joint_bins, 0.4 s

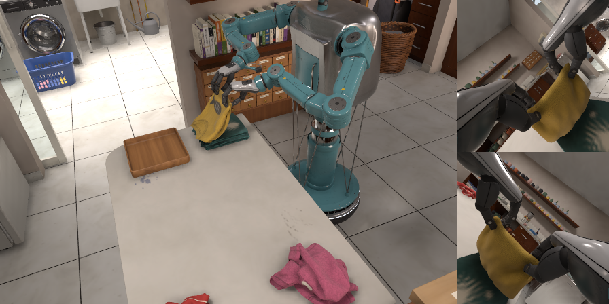R joints 86 30 -92 120 10 -74 84, 547 -20 180, 49 14 -86, 82 27 50, 2, tips 17 42 123, 20 60 126, 4 58 125. L joints 66 44 -69 127 11 -67 65, 545 102 180, 48 -14 -87, -82 27 -50, 2, tips 17 -44 122, 20 -61 125, 5 -61 124. Torso joints 273. Base. Camera 943 1281 899, -24 -76 -61, -93 35 -7

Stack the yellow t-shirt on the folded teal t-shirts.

124 128 126 133 118 124 131 0 128 128 128 128 128 128 128 128 128 121 129 127 132 116 129 132 0 128 128 128 128 128 128 128 128 128 128 128 128 128
